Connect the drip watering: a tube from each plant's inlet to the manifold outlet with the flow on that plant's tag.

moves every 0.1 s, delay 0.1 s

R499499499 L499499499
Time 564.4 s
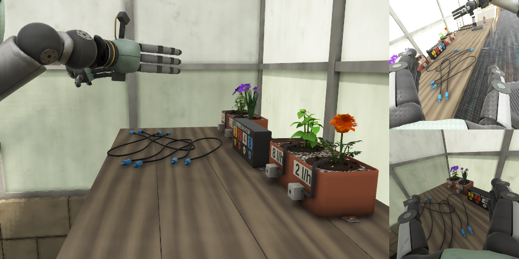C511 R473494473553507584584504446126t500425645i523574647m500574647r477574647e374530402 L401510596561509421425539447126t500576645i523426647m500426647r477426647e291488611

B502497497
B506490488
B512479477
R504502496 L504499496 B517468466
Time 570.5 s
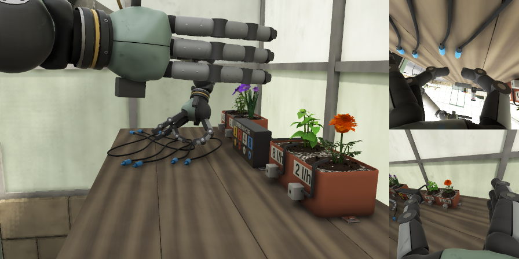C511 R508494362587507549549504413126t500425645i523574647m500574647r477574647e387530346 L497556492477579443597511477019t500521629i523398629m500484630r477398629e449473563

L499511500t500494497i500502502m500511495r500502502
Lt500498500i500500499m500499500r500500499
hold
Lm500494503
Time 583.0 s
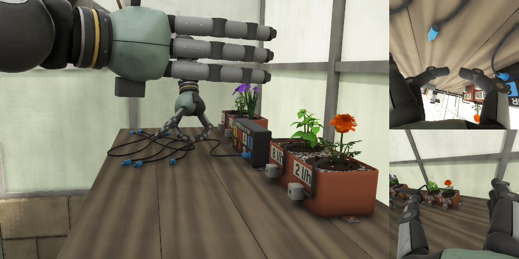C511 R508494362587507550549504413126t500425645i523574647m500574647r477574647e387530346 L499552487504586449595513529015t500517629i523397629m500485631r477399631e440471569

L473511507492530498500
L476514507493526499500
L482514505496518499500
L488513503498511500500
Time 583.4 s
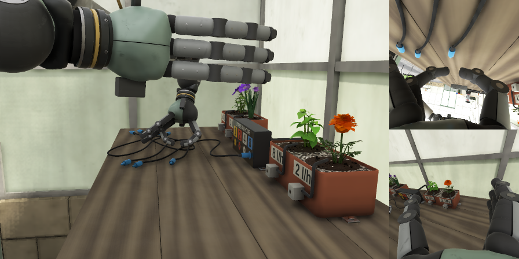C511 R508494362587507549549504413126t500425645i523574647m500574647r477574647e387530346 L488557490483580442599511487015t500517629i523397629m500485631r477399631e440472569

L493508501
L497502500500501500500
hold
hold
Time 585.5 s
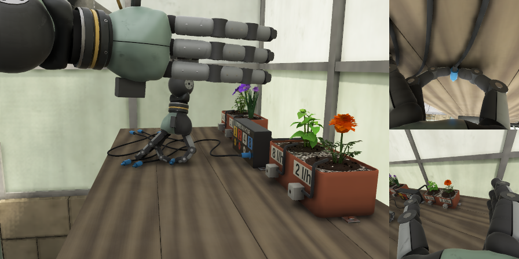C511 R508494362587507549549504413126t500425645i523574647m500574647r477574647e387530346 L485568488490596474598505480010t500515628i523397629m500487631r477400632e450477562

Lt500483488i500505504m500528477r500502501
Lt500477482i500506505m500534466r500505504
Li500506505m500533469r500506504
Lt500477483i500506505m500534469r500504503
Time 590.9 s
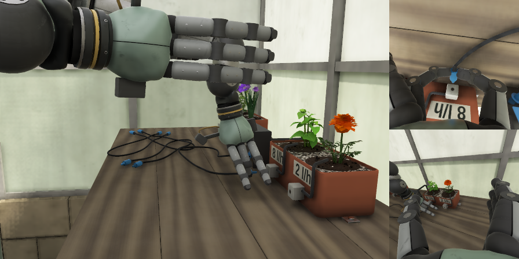C511 R508494362587507550549504413126t500425645i523574647m500574647r477574647e387530346 L531564444523597495487508599006t500513627i523397629m500489630r477400632e487474514

L509497503499500502500
L510497503499500502500
L509498502
L508499502
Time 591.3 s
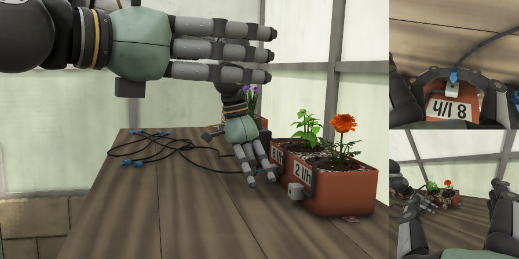C511 R508494362587507549549504413126t500425645i523574647m500574647r477574647e387530346 L534563445521598494487509599006t500513627i523397629m500489630r477400632e488473513

L507499502
L506499502
L505499502
L504499502
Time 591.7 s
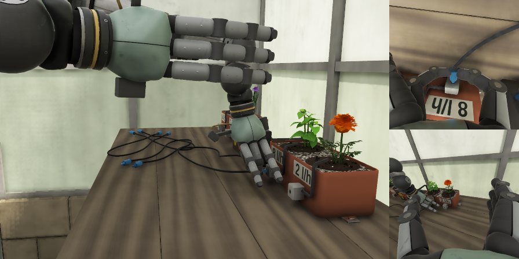C511 R508494362587507549549504413126t500425645i523574647m500574647r477574647e387530346 L537563445521598494487509599006t500513627i523397629m500489630r477400632e488473512

L505498502
L508498502500499500500
L510498503
L511498504
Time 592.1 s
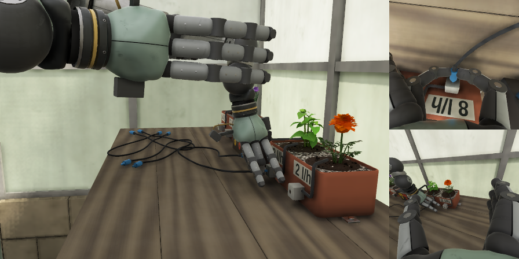C511 R508494362587507549549504413126t500425645i523574647m500574647r477574647e387530346 L539563445520598494487509599006t500513627i523397629m500489630r477400632e488473511

L513497505
L515497505
L517497506
hold
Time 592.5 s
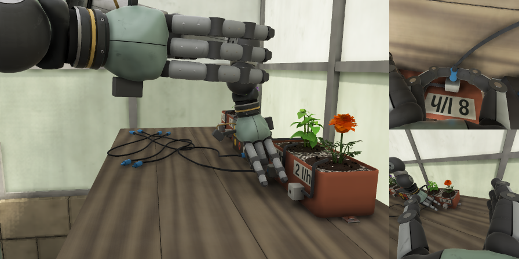C511 R507494362587507550549504413126t500425645i523574647m500574647r477574647e387530346 L541563446519598494488509599006t500512627i523397629m500489630r477400632e488473510

hold
L506498503
L501499501
L498499501
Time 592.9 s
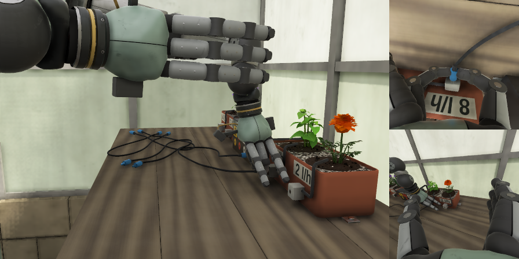C511 R508494362587507550549504413126t500425645i523574647m500574647r477574647e387530346 L541563446520598494487509599006t500512627i523397629m500489630r477400632e488473510

L497499501
L497499501
hold
hold
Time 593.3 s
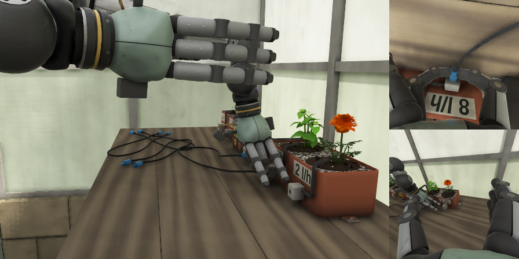C511 R508494362587507549549504413126t500425645i523574647m500574647r477574647e387530346 L540563446520598494487509599006t500512627i523397629m500489630r477400632e488473511

hold
L499499501t500483488m500529478
Lt500494496m500512494r500499499
Lt500501500m500501500r500499500
L498499501m500501500
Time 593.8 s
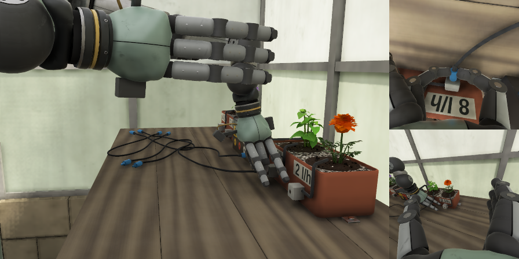C511 R508494362587507549549504413126t500425645i523574647m500574647r477574647e387530346 L540563446520598494487509599007t500513628i523397629m500488630r477401632e488473511

L498498501m500500499r500499499
L496496501t500500499m500500499r500501501
L492491502t500503499m500498499r500502502
L486485504r500501501
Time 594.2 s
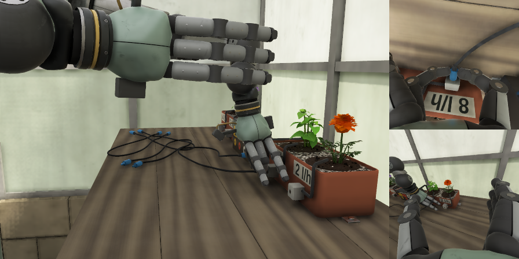C511 R508494362587507549549504413126t500425645i523574647m500574647r477574647e387530346 L540562446520598494487509599010t500514628i523397629m500487631r477400631e488473511

L478482513t500502500r500499499e497485521
L470483523t500501501r500497498e494477532
L467486533500497499500t500500502m500499501r500497497e490475538
L468491539500493498500e485483540
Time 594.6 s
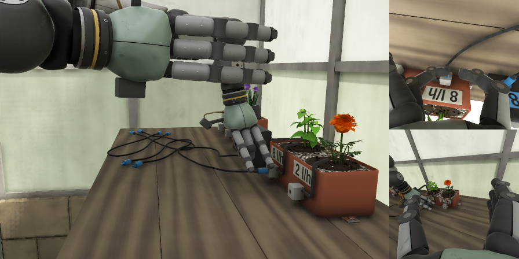C511 R508494362587507550549504413126t500425645i523574647m500574647r477574647e387530346 L529555453521598494486509599014t500517627i523397629m500485630r477400632e485464525

L471494541500491497500t500500501e481492539
L471495543501490497500
L473496543501489497500
L475497543501489496500e476492533
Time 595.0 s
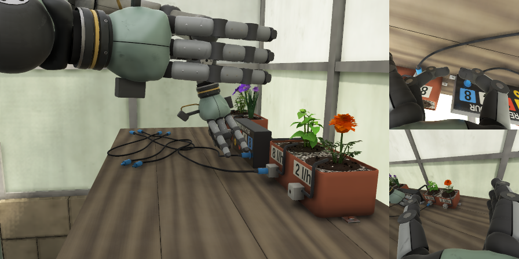C511 R508494362587507550549504413126t500425645i523574647m500574647r477574647e387530346 L517552471527596498473510596015t500517629i523397629m500484631r477398629e476462542

L474498545502488496500e477485530
L475498544502487496500e475491528
L476499544502486496500e472498528
L476499545502486496500e469500526
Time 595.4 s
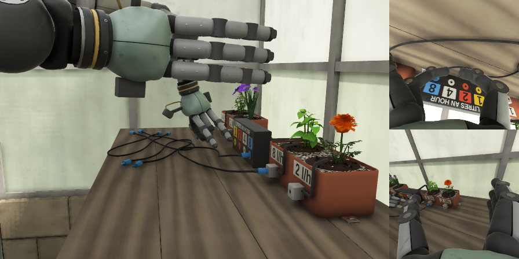C511 R508494362587507550549504413126t500425645i523574647m500574647r477574647e387530346 L509551488532595504459510590015t500517629i523397629m500484631r477398629e468458552

L476499545503486496500e470499524
L476499545503486495500e468497522
L477499544504485495500e469500520
Re501500499 L477500544504485496500e468501518
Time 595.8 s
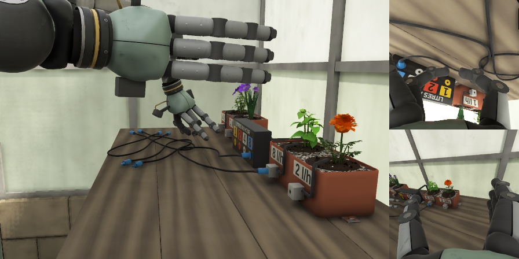C511 R508494362587507550549504413126t500425645i523574647m500574647r477574647e387529346 L497551511537591516439511578015t500517629i523397629m500484631r477398629e450458566

L477501544504486496500e467500518
L477501545504486496500e464500515
L477500545504485496500e464498513
L477502545504486497500
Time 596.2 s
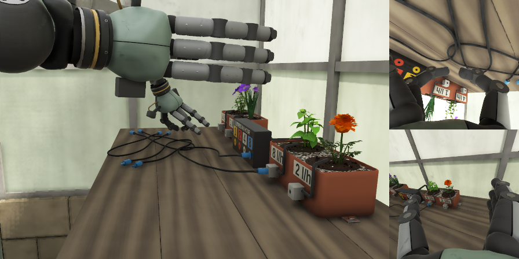C511 R508494362587507550549504413126t500425645i523574647m500574647r477574647e387530346 L488552531537588530424511564015t500517629i523397629m500484631r477398629e434457573

L478503545505487497500
L477504545505487497500
L478503545504487498500
L478504544504488498500
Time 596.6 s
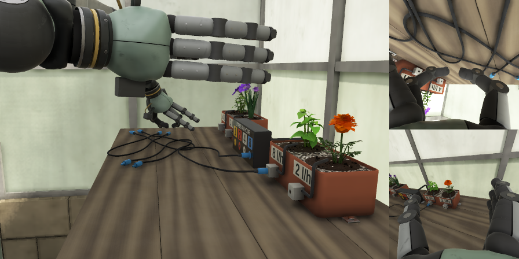C511 R508494362587507550549504413126t500425645i523574647m500574647r477574647e387530346 L479553552534584542413511548015t500517629i523397629m500484631r477398629e416457577

L478505545504489498500
L478507544504490498500
L480508542503491498500
L482509537503493499500
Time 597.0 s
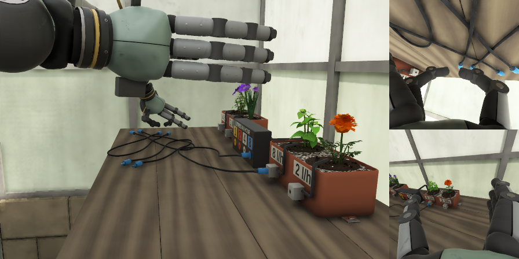C511 R508494362587507550549504413126t500425645i523574647m500574647r477574647e387530346 L469556572528581552406511533015t500517629i523397629m500484631r477398629e399454578

L486508528
L490507518
L494504509500500499500
hold
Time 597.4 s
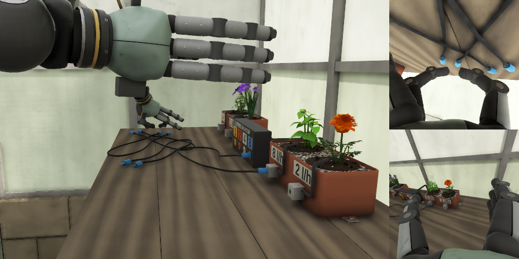C511 R508494363587507550549504413126t500425645i523574647m500574647r477574647e387530346 L464560583526580555405511529015t500517629i523397629m500484631r477398629e393453577

hold
hold
hold
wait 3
L500501501495501502500
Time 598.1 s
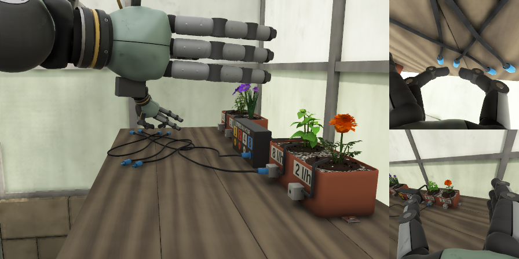C511 R508494362587507549549504413126t500425645i523574647m500574647r477574647e387530346 L464560583527579555405512529015t500517629i523397629m500484631r477398629e392452577

L501503503490501505500
L500503504487501506500
L501503504486502507500
L500504504486502507500
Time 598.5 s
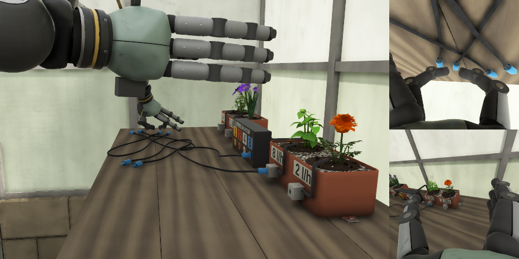C511 R508494362587507549549504413126t500425645i523574647m500574647r477574647e387530346 L464561584522587544405509529015t500517629i523397629m500484631r477398629e391452577

L500505503486502506500
L500506504490501504500
L501508505494501503500
L501510506
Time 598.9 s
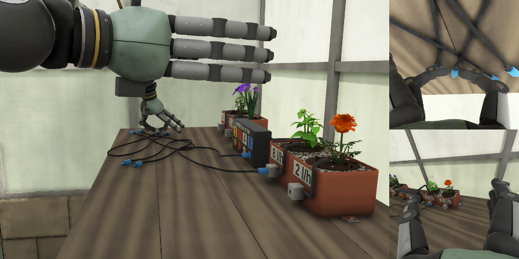C511 R508494363587507549549504413126t500425645i523574647m500574647r477574647e387530346 L465564586515595526405506530015t500517629i523397629m500484631r477398629e393452577

L501510507
L502507508
L501503507
L500502505
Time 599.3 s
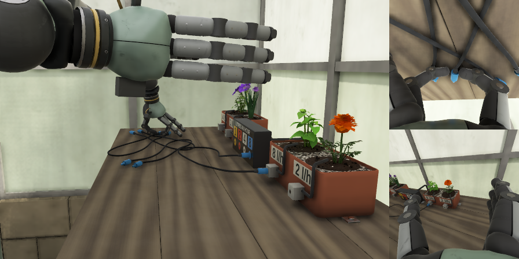C511 R508494362587507549549504413126t500425645i523574647m500574647r477574647e387530346 L466568589514596524405506531015t500517629i523397629m500484630r477398629e396453577

L499502503
L499502502500499501500
hold
hold
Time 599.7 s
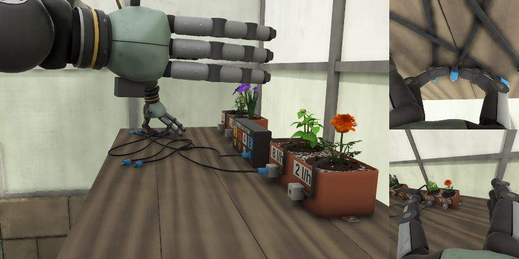C511 R508494362587507550549504413126t500425645i523574647m500574647r477574647e387530346 L466568590514596523405507531015t500517629i523397629m500484630r477398629e396453577

hold
Lt500497500m500503500
Lt500495500m500504500
Lm500504500
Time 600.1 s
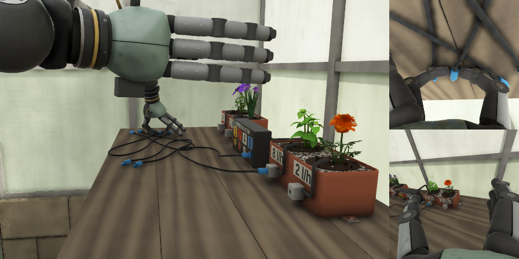C511 R508494362587507549549504413126t500425645i523574647m500574647r477574647e387530346 L466568590514596523405507531014t500517629i523397629m500484630r477398629e396453577

Lt500496500m500504500
Lt500494495i500503502m500512493r500502502
Lt500485489i500506505m500526481r500505505
Lt500478481i500506505m500534468r500506505
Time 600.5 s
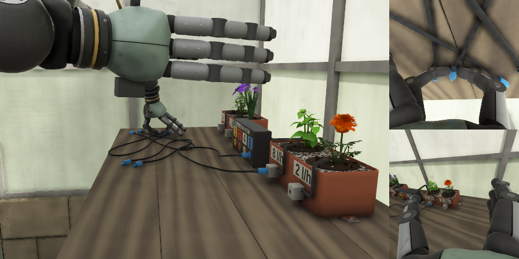C511 R508494362587507549549504413126t500425645i523574647m500574647r477574647e387530346 L466568590514596523405507531008t500513628i523399630m500487629r477399630e396453577

Li500506505m500533469r500506505
Lt500477482i500506505m500534469r500506505
Li500507505m500534470r500507505
Lt500478483r500507505
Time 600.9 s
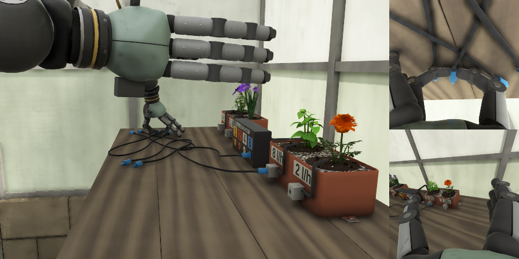C511 R508494362587507550549504413126t500425645i523574647m500574647r477574647e387530346 L466568590514596523405507531006t500512627i523405635m500488629r477406636e396453577

Li500507504m500534469
Li500507504r500505503
Li500496497r500494495
Li500486489r500485488
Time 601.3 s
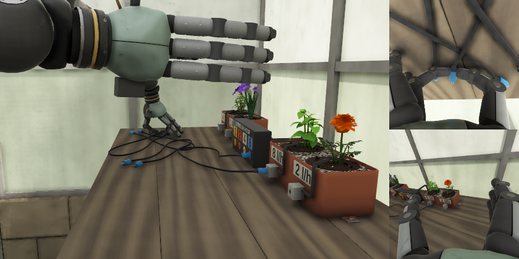C511 R508494362587507549549504413126t500425645i523574647m500574647r477574647e387530346 L466568590515596523405507531006t500511628i523407637m500488629r477412640e396453577

Li500484486
hold
Li500499499
Li500502502
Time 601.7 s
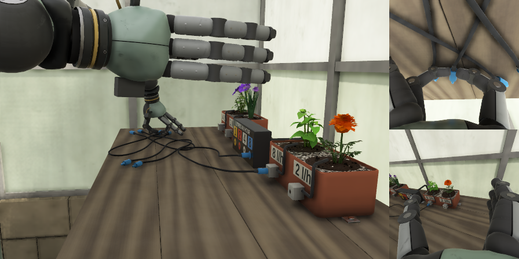C511 R508494362587507549549504413126t500425645i523574647m500574647r477574647e387530346 L466568590514596523405507531006t500511628i523394626m500488629r477398630e396453577

Li500503503
hold
hold
hold
L500495501501501501500
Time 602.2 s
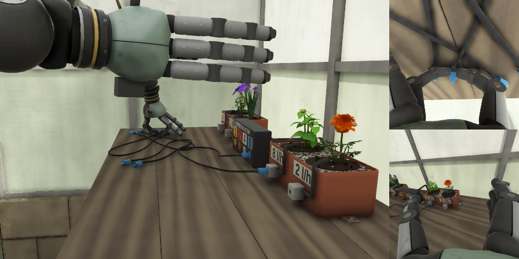C511 R508494362587507549549504413126t500425645i523574647m500574647r477574647e387530346 L466568590514596523405507531006t500511628i523397629m500488629r477397629e396453577

L503486501500503501500
L511478501500509500500e494500499
L519475501500516500500e497501500
L527480501500522500500e508502500
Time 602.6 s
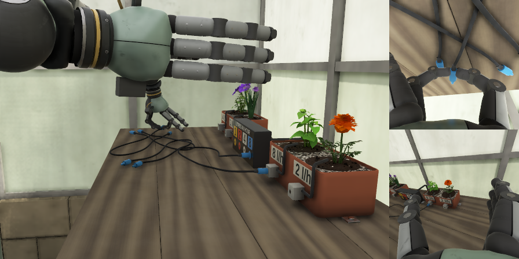C511 R508494363587507549549504413126t500425645i523574647m500574647r477574647e387531345 L471560591517596521410506543006t500511628i523397629m500488630r477397629e394453577

L532488501499525500500
L534494501499526500500
L533497502499525500500
L532499502499526500500
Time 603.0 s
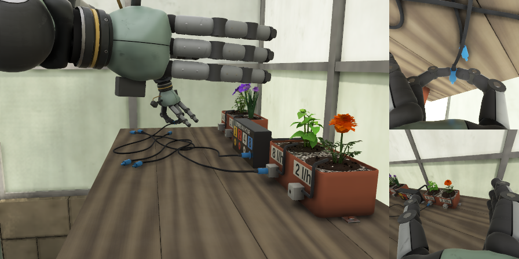C511 R508494363587507549549504413126t500425645i523574647m500574647r477574647e387531345 L486557591523597511433507574006t500511628i523397629m500488630r477397629e402454578

L531501502499526500500
L532502502499526500500
L533503502500526501500e539504498
L534506502500524501500e544503495
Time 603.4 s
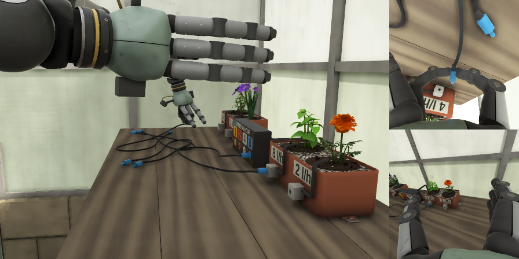C511 R508494363587507549549504413126t500425645i523574647m500574647r477574647e387531345 L498559592525597501462509592006t500511628i523397629m500488630r477397629e412456578

L533508503500520500500
L525509502500513500500
L517508501500506500500
L508504500
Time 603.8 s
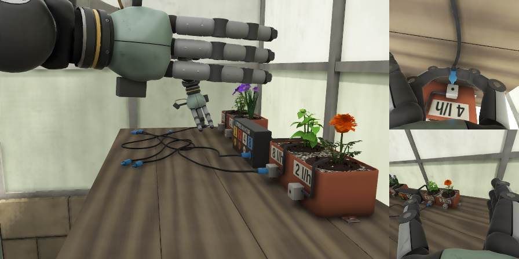C511 R508494363587507549549504413126t500425645i523574647m500574647r477574647e387530346 L512563593523597494487509599006t500511628i523397629m500488630r477397629e432458574

hold
hold
hold
L505498502500501504500
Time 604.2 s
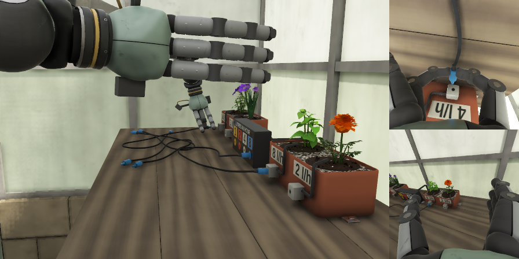C511 R508494363587507549549504413126t500425645i523574647m500574647r477574647e387530346 L512563593523597494487509599006t500511628i523397629m500488630r477397629e432458574

L509498505499502509500
L512498504499502509500
L511497502500502507500
L509497501
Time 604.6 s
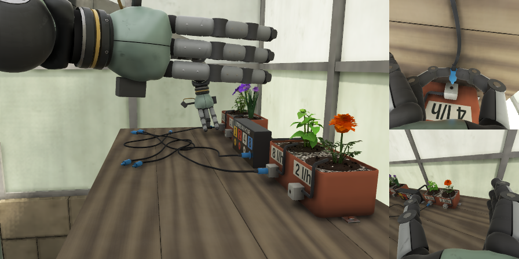C511 R508494363587507549549504413126t500425645i523574647m500574647r477574647e387530346 L516563595513599493488509599006t500511628i523397629m500488630r477397629e445460569

L507497500500500501500
L505498500
L505499500
L505499499
